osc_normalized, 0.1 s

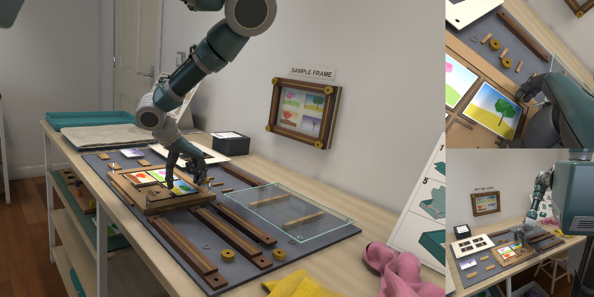R 239 -397 851, -5 -4 -100, 58 -82 0, 68, tips 15 5 124, 24 88 126, 6 88 126, -10 42 62, -22 41 56. Base. Camera -589 -443 1188, 96 -5 -27, -3 -99 10

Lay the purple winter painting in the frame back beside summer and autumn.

[0.070, 0.052, 0.055, 0.000, 0.000, 0.000, -0.43, 0.000, 0.000, 0.000, 0.000, 0.000, 0.000, 0.000, 0.000, 0.000, 0.000, 0.000, 0.007, 0.000, 0.000, 0.000, 0.000, 0.000, 0.000]
